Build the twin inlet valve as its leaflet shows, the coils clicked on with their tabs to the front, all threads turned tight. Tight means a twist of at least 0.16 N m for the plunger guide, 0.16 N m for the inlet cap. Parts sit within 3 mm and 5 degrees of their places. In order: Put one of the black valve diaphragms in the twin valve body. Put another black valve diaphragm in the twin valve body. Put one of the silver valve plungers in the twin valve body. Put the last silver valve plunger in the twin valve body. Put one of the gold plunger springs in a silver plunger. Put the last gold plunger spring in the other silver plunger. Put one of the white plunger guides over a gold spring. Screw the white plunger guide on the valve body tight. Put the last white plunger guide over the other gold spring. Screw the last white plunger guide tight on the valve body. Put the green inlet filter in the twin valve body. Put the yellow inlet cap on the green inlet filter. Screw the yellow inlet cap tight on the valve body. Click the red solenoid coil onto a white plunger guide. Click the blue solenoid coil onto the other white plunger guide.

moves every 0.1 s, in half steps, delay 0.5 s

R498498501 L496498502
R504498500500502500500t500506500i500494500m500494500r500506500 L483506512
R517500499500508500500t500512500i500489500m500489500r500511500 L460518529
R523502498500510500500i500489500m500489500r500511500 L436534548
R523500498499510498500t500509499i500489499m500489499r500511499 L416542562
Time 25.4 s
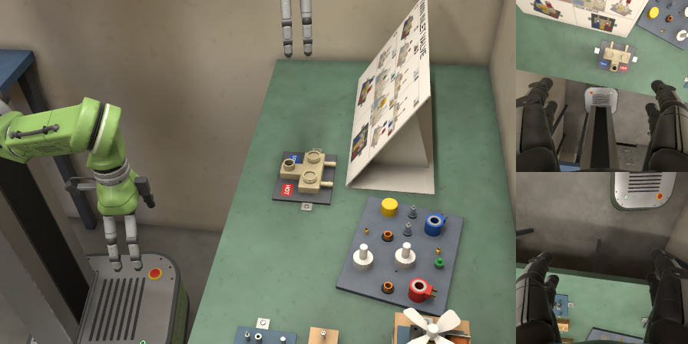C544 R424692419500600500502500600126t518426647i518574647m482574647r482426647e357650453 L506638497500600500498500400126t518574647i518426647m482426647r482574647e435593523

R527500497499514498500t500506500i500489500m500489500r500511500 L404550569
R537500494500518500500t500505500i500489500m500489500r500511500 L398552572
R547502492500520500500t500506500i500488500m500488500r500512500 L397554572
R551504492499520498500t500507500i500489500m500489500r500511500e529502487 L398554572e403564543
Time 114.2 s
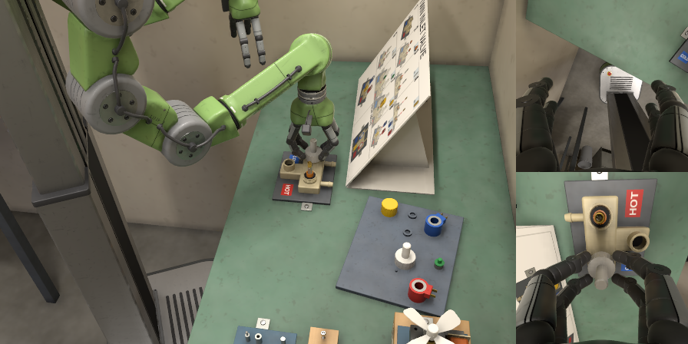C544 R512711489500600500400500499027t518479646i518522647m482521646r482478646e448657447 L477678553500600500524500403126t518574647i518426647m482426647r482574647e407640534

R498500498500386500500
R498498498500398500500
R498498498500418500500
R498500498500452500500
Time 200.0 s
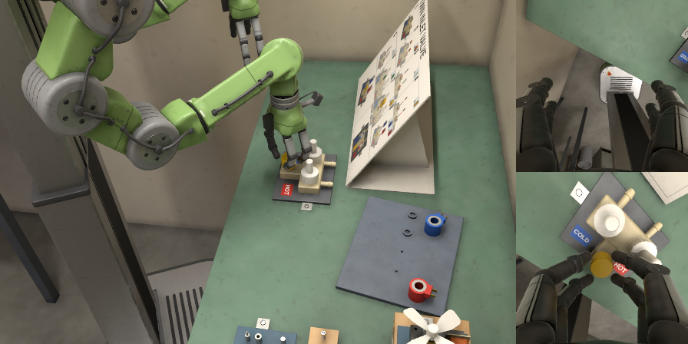C544 R497709483500600500551500414025t518480647i518520647m482520647r482480647e435651439 L477678553500600500524500403126t518574647i518426647m482426647r482574647e407641534

R500500498500514500500t500503498i500495498m500495498r500504498
R500502498500538500500t500510496i500486494m500486494r500513494
R498500500500566500500t500514495i500483492m500482492r500517492
R498500500500592500500m500484493
R500498500500606500500i500484492m500484492r500516492
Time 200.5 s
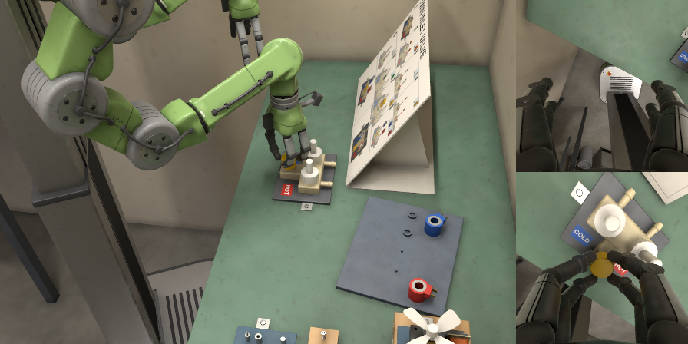C544 R497709484500600500551500414012t518486647i518514647m482514647r482486647e435651439 L477678553500600500524500403126t518574647i518426647m482426647r482574647e407641534

R500498500500612500500t499512495i500481491m500482491r500518492
R500498500500612500500t499513494i500479490m500479490r500520490
R500498498500612500500t499514493i500479489m500479489r500521489
R500498498500612500500
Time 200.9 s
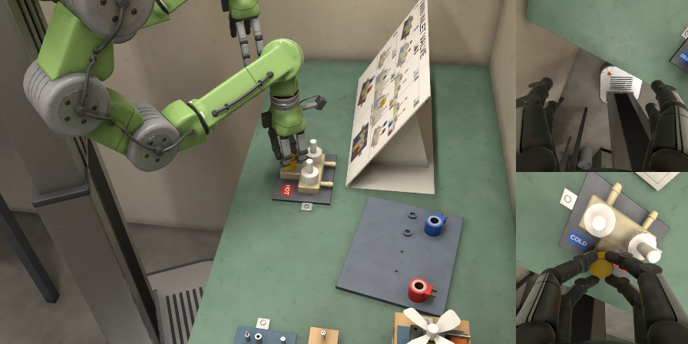C544 R497709483500600500527500404007t519488646i518512646m482511646r482489646e435652439 L477678553500600500524500403126t518574647i518426647m482426647r482574647e407641534

R500498500498612500500
R500498500498612500500
R500498498500612500500
R500498498500614500500
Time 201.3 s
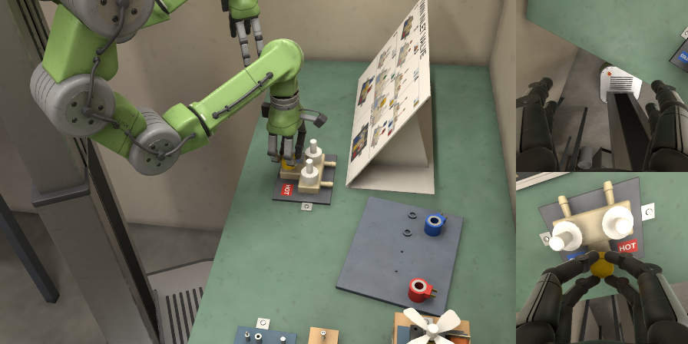C544 R497709483500600500441500419005t519490646i518511646m482510646r482490645e435655439 L477678553500600500524500403126t518574647i518426647m482426647r482574647e407641534

R498498498500614500500
R498498498500612500500
R498498498500612500500
R498498498500612500500
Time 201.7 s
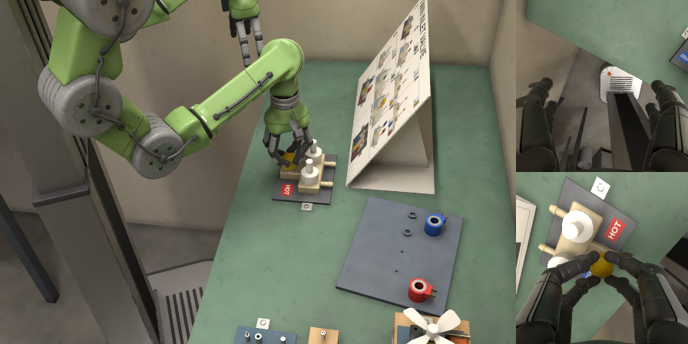C544 R497709484500600500401500489005t519490645i518511645m482510646r482490645e436658439 L477678553500600500524500403126t518574647i518426647m482426647r482574647e407641534

R498498498500612500500
R498498498500612500500
R498498498500612500500
R498498498500612500500
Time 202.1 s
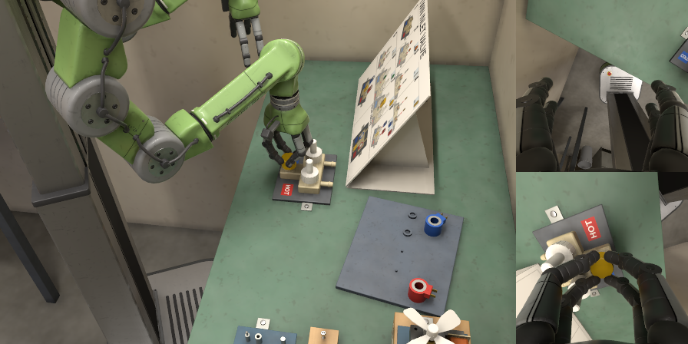C544 R497709484500600500419500558005t519490645i518511645m482510646r482490645e436660439 L477678553500600500524500403126t518574647i518426647m482426647r482574647e407641534

R498498498500612500500
R498498498500612500500
R498498498500612500500
R498498498500604500500
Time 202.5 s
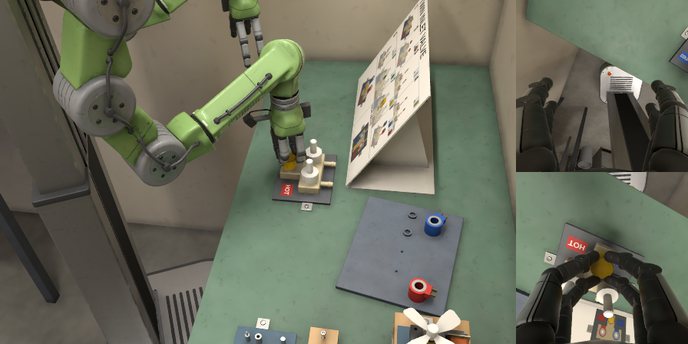C544 R498709483500600500487500599005t519490645i518511645m482510646r482490645e436662439 L477678553500600500524500403126t518574647i518426647m482426647r482574647e407641534

R498498500500592500500
R498498500500566500500
R498496500500530500500
Rt499509496i501486494m501486494r501514494
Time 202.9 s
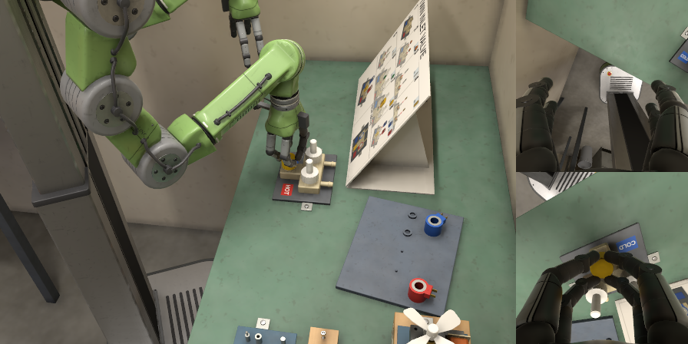C544 R498710483500600500564500577005t519490645i518511645m482510646r482490645e436664440 L477678553500600500524500403126t518574647i518426647m482426647r482574647e407641534

Ri501486494m501486494r501514494
Ri501486494m501486494r501514494
Rt499505498i501493497m501493497r501507497
Rt500501500i500499500m500499500r500501500
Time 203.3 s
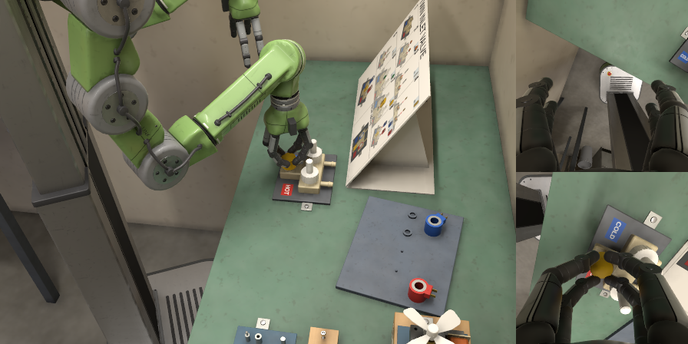C544 R498710483500600500598500519005t519490645i518511645m482510645r482490645e437665440 L477678553500600500524500403126t518574647i518426647m482426647r482574647e407641534

Rt500499500i500501500m500501500r500499500
Rt500499499
Rt500498499i500501499m500501499r500499499
Rt500498499i500502499m500502499r500498499
R498500500500486500500t499494501i500506500m500507500r500494500
R498500498500460500500t499492501i500507500m500509500r500493500
R498498498500430500500t499495501m500509501r500492501
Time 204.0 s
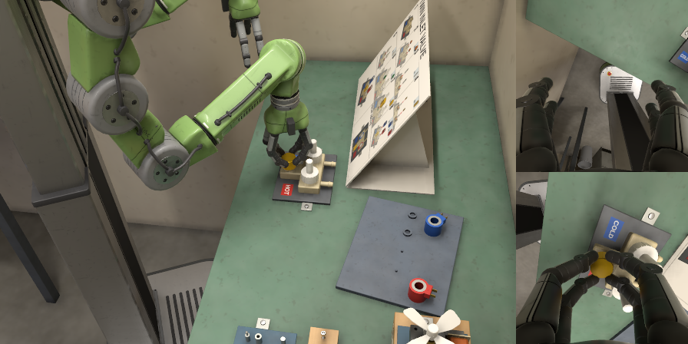C544 R498709483500600500598500519010t519487646i518513646m482513646r482487646e437665440 L477678553500600500524500403126t518574647i518426647m482426647r482574647e407641534

R498498500502404500500i500502500m500503500r500497500
R498500500500388500500
R500500498500382500500m500498500r500501500
R500500498500382500500
R498500498500382500500
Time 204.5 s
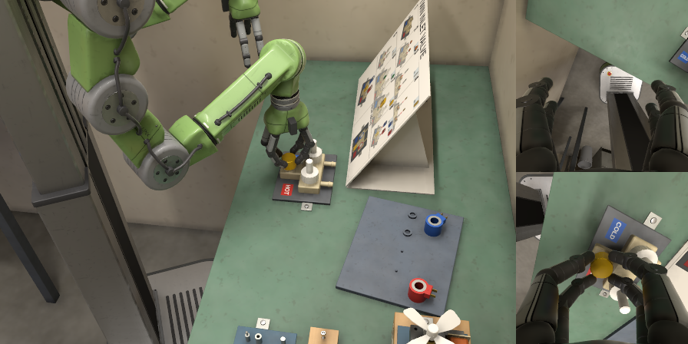C544 R497709483500600500595500532020t519482646i518518646m482518646r482483646e437664440 L477678553500600500524500403126t518574647i518426647m482426647r482574647e407641534

R498498500500382500500
R498498500500382500500
R498498498500382500500
R498500498500382500500
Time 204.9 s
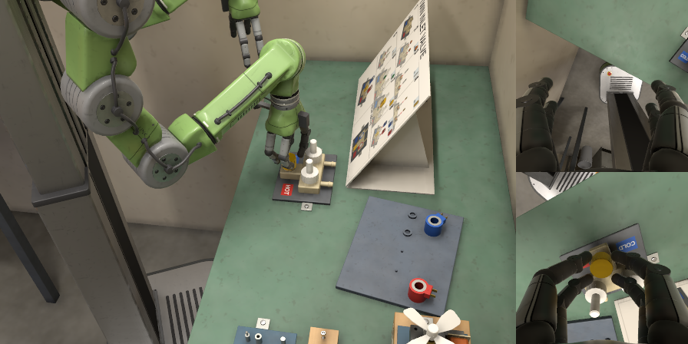C544 R498709484500600500546500589024t518480646i518520646m482521646r482479646e437663440 L477678553500600500524500403126t518574647i518426647m482426647r482574647e407641534

R498500500502384500500
R500500500502382500500
R498498498500382500500
R498498498500382498500
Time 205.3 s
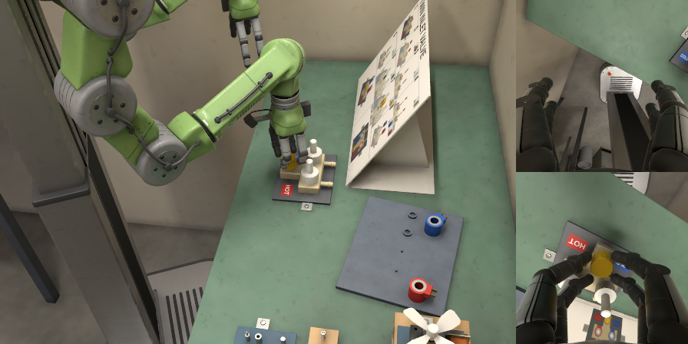C544 R498709484499600500462500592024t518480646i518520646m482520646r482480646e437661440 L477678553500600500524500403126t518574647i518426647m482426647r482574647e407641534

R498500500500382500500
R498500500500382500500
R498498498500382500500
R500498498502382500500
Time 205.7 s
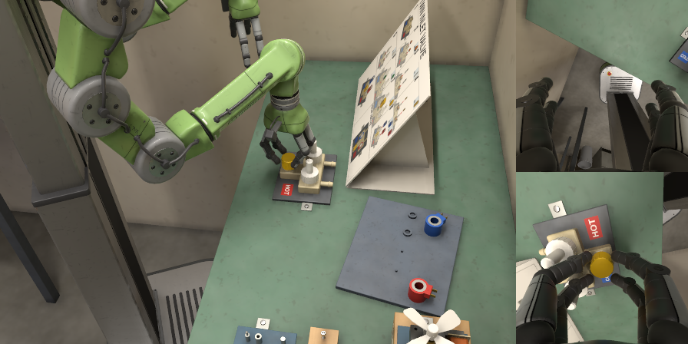C544 R498709483500600500402500520024t518480646i518520646m482520646r482480646e436659439 L477678553500600500524500403126t518574647i518426647m482426647r482574647e407641534

R500500498502382500500
R498500500500384498500
R498498500500384498500
R500498500500382500500
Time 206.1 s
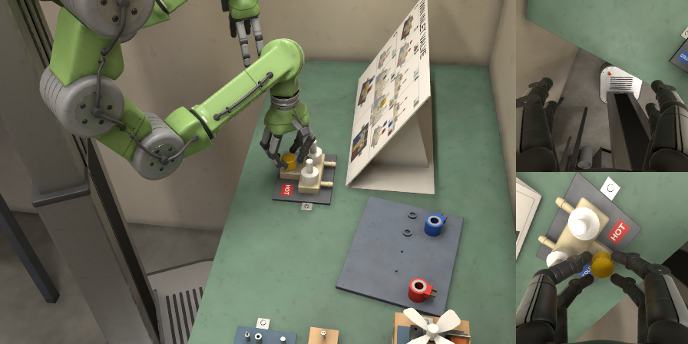C544 R497709484500600500415499447024t518480646i518520646m482520646r482480646e436657439 L477678553500600500524500403126t518574647i518426647m482426647r482574647e407641534

R498500498500390500500
R498498498500404500500
R498498498500432500500
R500500500500468500500e500486500 Le500502500
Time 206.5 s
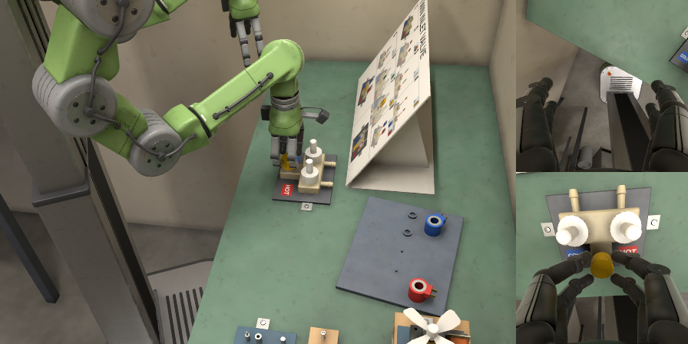C544 R497709484500600500496500400024t518480646i518520646m482520646r482480646e435654439 L477678553500600500524500403126t518574647i518426647m482426647r482574647e407641534

R500500500
hold
hold
hold
